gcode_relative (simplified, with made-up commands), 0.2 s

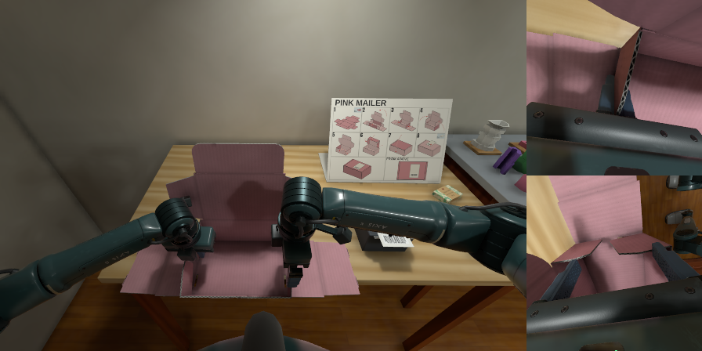R 391 -60 104, 13 0 -99, -99 -1 -13, 106. L 452 172 17, 22 -1 -98, -3 -100 0, 3. Base. Head 0 40. Camera 111 0 575, 77 0 -64, 0 -100 0

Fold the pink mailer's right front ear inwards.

T1 G91 G1 X19.8 Y-0.9 Z-3.3 A-0.1 B1.3 C-0.2 S106.2
T2 G91 G1 X-0.5 Y-0.4 Z1.9 A0.0 B0.0 C0.0 S0.0
